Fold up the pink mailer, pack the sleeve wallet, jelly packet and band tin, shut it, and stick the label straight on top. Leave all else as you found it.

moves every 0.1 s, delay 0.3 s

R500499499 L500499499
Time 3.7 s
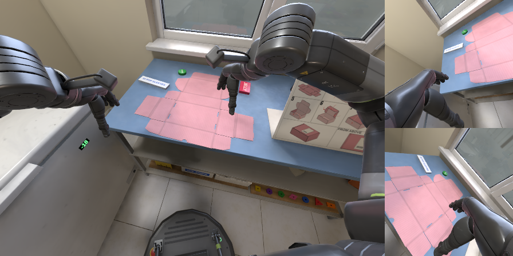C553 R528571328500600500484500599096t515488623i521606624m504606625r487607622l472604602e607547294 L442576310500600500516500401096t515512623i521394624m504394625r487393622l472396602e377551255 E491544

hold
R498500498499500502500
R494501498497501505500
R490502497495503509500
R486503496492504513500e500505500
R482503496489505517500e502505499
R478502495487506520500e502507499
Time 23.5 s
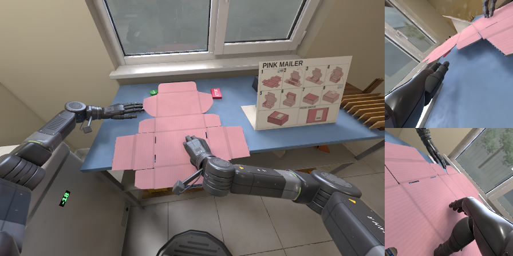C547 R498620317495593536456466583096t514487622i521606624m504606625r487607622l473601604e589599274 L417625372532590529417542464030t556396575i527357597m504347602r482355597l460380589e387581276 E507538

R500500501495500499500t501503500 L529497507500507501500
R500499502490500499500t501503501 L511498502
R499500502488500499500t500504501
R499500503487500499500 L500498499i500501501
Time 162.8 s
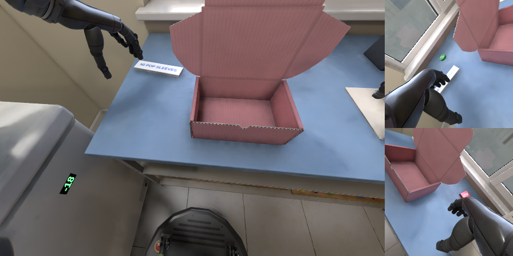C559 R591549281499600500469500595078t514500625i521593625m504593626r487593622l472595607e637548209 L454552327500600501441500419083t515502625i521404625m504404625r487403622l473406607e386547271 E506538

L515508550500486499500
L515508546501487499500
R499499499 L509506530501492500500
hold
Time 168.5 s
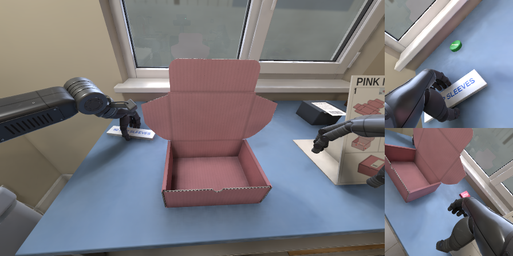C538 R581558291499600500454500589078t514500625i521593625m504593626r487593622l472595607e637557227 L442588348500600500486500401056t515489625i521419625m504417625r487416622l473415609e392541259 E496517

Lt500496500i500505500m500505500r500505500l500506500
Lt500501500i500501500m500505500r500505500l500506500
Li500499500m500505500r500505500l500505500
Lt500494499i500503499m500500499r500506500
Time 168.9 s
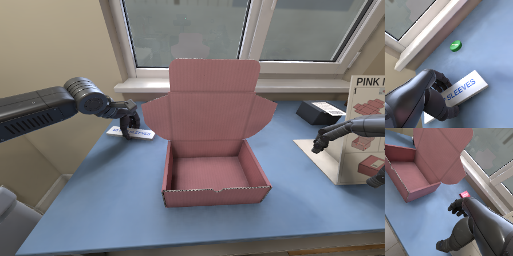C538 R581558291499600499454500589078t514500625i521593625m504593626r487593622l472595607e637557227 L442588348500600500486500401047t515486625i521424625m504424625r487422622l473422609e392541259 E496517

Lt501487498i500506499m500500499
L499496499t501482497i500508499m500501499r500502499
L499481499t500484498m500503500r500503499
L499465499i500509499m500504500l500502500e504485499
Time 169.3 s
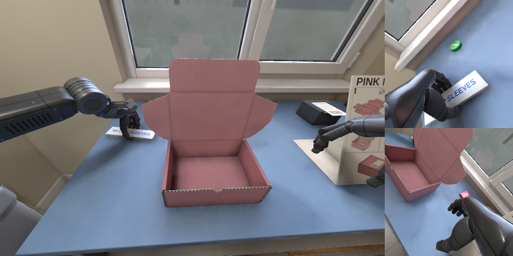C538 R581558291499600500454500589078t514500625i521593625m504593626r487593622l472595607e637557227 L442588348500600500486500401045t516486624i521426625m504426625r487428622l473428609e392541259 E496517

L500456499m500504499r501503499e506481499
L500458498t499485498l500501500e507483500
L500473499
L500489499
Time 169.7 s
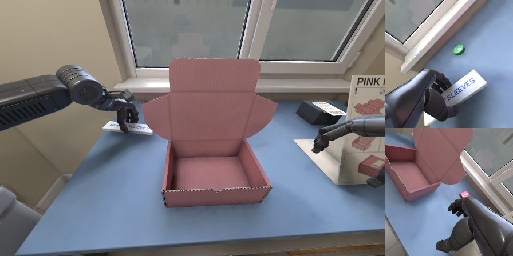C538 R581558291499600500454500589078t514500625i521593625m504593626r487593622l472595607e637557227 L442579348500600500486500401043t516484624i521426625m504426625r487427622l473429609e393537259 E496517

hold
Lr500502500
hold
hold
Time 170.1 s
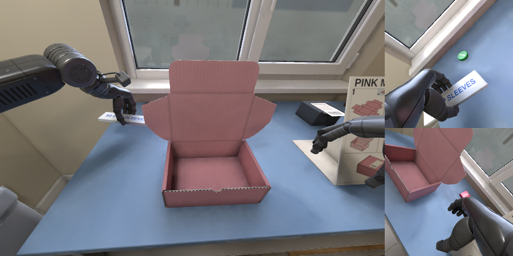C537 R581559291499600499454500589078t514500625i521593625m504593626r487593622l472595607e637557227 L442571348500600500486500401043t516485624i521426626m504426625r488427621l473430609e394533259 E496517

hold
L499498498
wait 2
L499499499
hold
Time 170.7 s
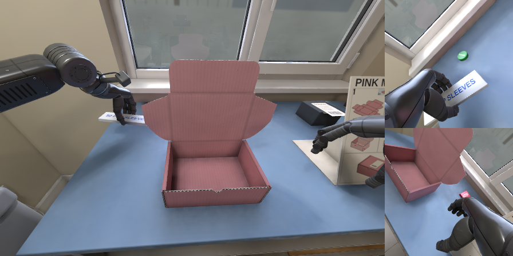C538 R581558291499600500453500589078t514500625i521593625m504593626r487593622l472595607e637557227 L442571348500600500486500401043t515484624i521426626m504426625r488426622l473430609e394533259 E496517

hold
L500494475500499500500
L502488451500498500500
L502484438500497500500e474491468
L503486437500497500500e477491468
L503487438499497500500e480493470
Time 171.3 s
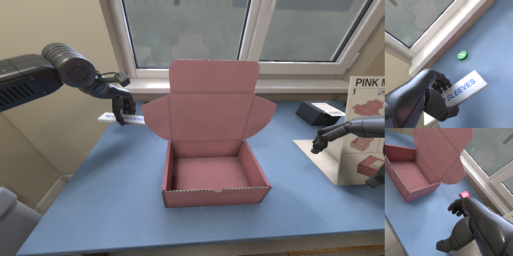C538 R581559291499600499454500589078t514500625i521593625m504593626r487593622l472595607e637557227 L442570345500600500487500401043t515484624i521426626m504426625r488426622l473430609e392533257 E496517

L503487439499497500500e482497472
L504485440499497500500e484496473
L506488442499497500500e489495477
L515488452e497490487
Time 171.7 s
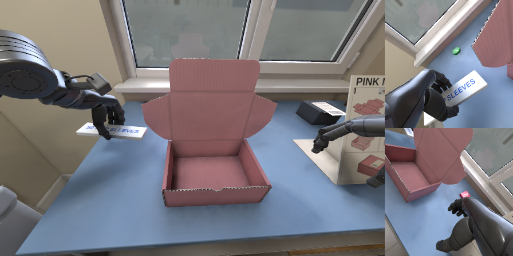C538 R581558291499600500453500589078t514500625i521593625m504593626r487593622l472595607e637557227 L444565323500600501490501400043t515484624i521426626m504426625r488426622l473430609e382530244 E496517

L525492463499498500500e507485501
L537495479499497500500e520478517
L548497492499497500500e532474530
L555500502499497500500e543473537
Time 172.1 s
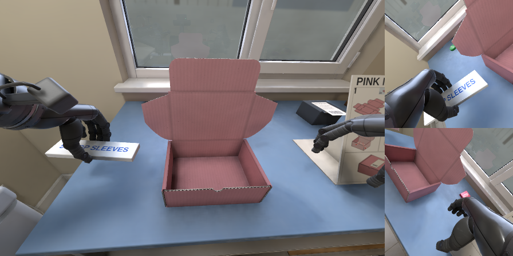C538 R581558291499600499454500589078t514500625i521593625m504593626r487593622l472595607e638557228 L447559297500600501495501400043t515484624i521426626m504426625r488426622l473430609e378527234 E496517

L559500507e551474538
L561501509500498500500e556477536
L561501509500497499500e558482533
L560501509500497499500e560487529
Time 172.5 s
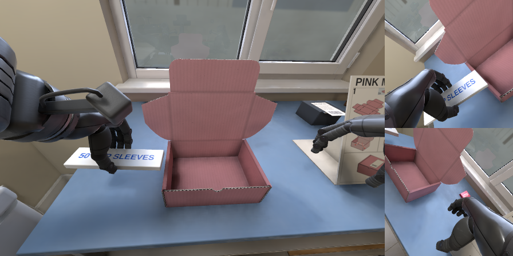C538 R581558291499600499454500589078t514500625i521593625m504593626r487593622l472595607e637557228 L466559293500600500499500400043t515484624i521426626m504426625r488426622l473430609e389517245 E496517

L559500508501497499500e560489523
L557503508501497500500e559493519
L551506507e555498515
L537517505500499499500e539505513
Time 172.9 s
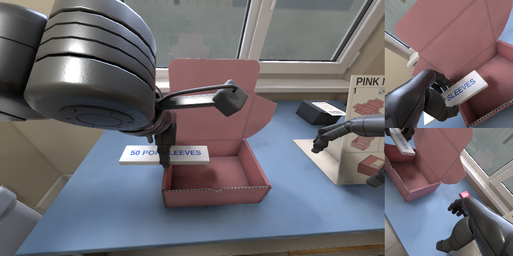C538 R581558291499600500454500589078t514500625i521593625m504593626r487593622l472595607e637557228 L491559297500600499503499400043t515484624i521426626m504426625r488426622l473430609e413509258 E496517

L522529503500499499500
L508538501
L501541500
L499536499
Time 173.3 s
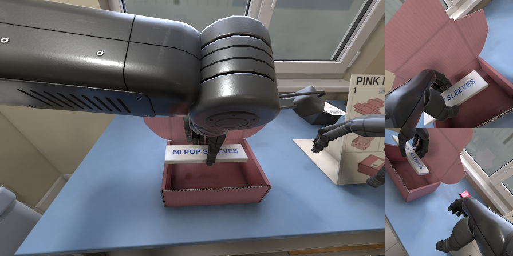C538 R580558291499600499454500589078t514500625i521593625m504593626r487593622l472595607e637557228 L512563301499600500506500400043t515484624i521426626m504426625r488426622l473430609e434508265 E496517

L499527499e504511507
L499522499e505508505
L499518499t499489499i499507499m501502500
L499511498t500496500i500502500m500501500r500501500
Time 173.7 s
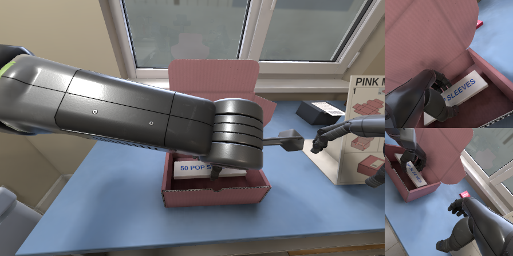C538 R580558291499600499453500589078t514500625i521593625m504593626r487593622l472595607e637557228 L514579301500600499507499400043t515484624i521426626m504426625r488426622l473430609e438515270 E496517

Lt500501500i500499500m500499500r500499500
Li500498500r500498500l500498500
Lt500501500i500498500m500498500r500498500l500497500
Lt500502500i500498500m500497500r500497500l500497500
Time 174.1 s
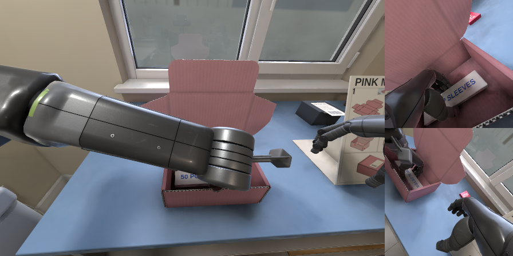C538 R580558291499600500454500589078t514500625i521593625m504593626r487593622l472595607e637557228 L514588301500600500507500400044t515485625i521426626m504426625r488426622l473430609e439518272 E496517

Lt500505500i500493500m500494500r500493500l500493500
Lt500505500i500492500m500492500r500491500l500486500
Lt500503500
Lm500497500
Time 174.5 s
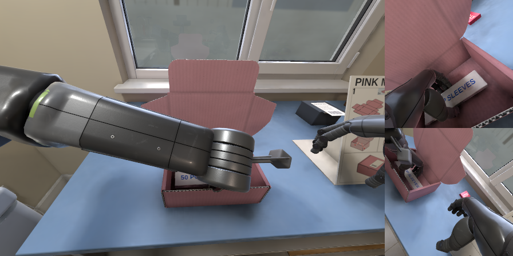C538 R580558291499600500453500589078t514500625i521593625m504593626r487593622l472595607e637557228 L514588301500600500507500400048t515487625i521424626m504424625r487424622l473427609e439518272 E496517

hold
hold
Lt500499500
hold
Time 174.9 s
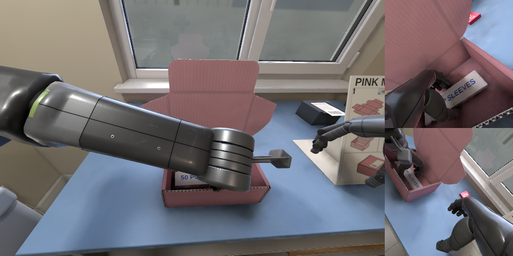C538 R580558291499600500453500589078t514500625i521593625m504593626r487593622l472595607e637557228 L514588301500600500507500400060t515491625i521416626m504416625r487415622l473413609e439518272 E496517

hold
Rt500499500i500502500
Rt501490498i500512496m500507498r500503499l500501500
Rt498478494i500524490m500519494r500513496l500507497
Rt498471487i500529485m500529487r500523492l499516491
Rt500475485i500522487m500528486r500526489l498523484
Rt500486489i500513491r500523487l498521483
Rt502494493m500508494r500514491
Rr500508494
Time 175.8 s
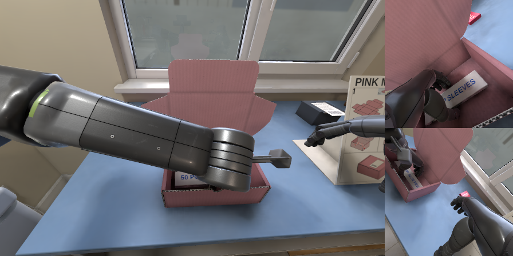C538 R580558291499600500454500589096t513479619i521617616m504612619r487607618l472602603e637557228 L514588301500600500507500400060t515491625i521416626m504416625r487415622l473413609e439518272 E496517

Rt501499498r500503498l499504495
R498500512501502500500t500504504i500495504m500496504r500495504l501498503 L499488499
R495502535501506500500r500495504l501498503 L499470499
R493505554500509500500i500496504m500496504r500495504 L499455500
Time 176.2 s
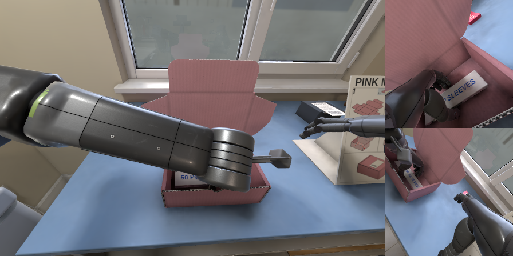C538 R580558291499600500453500589096t515464607i521629607m504629609r487629606l470622587e637557228 L514588301500600500507500400060t515491625i521416626m504416625r487415622l473413609e439518272 E496517

R492506560500510499500t500503503i500496504m500496504r500496503l501497503 L499450500e497480487
R492506560500510499500t500503503 L495451497t500506500i500494500m500494500r500494500l500495499e494480486
R492505559501510499500i500499501m500499500 L488456493501501500500t500509500i500491500m500491500r500491500l500493498e488483486
R492505559501510499500t500503501i500497501m500498500 L475463488e475488486
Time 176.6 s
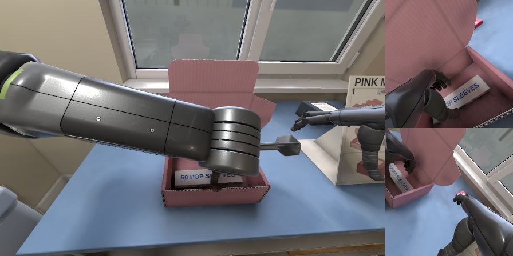C538 R579559300499600500458499591096t515467610i521625611m504626612r487626608l470622588e632562242 L514580302500600500507500400060t515491625i521416626m504416625r487415622l473413609e437514270 E496517

R492505560501510499500t500500499i500499500m500499501 L461472483500503500500l500497499e461492484
R492505560501510499500t500501500i500498501m500499501 L451477480500503500500e450496481
R492505560502510499500t500506504i500496502m500498501 L448479478500503500500e448500478
R493506560502510499500t500513507i500493504m500496501 L448479477499503500500e448504475
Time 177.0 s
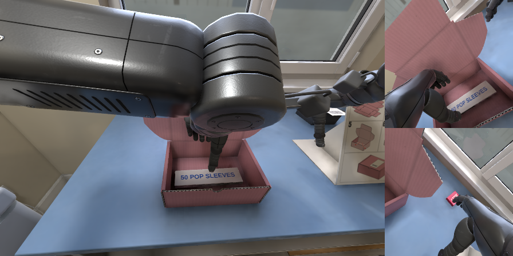C538 R576562328499600499473501596096t515471613i521622614m504623614r487623611l472617593e620564260 L509559299500600501506501400075t515498625i521408626m504408625r487407622l473407607e431506263 E496517

R494505560501510499500t500513506i500493503m500496501 L448480478499504500500e449514478
R494505558501510499500t500494496i500505497m500502499 L448482481e451521481
R494505554502510499500 L449486485500503501500
R495504546502508499500t500490495 L451489488500503501500
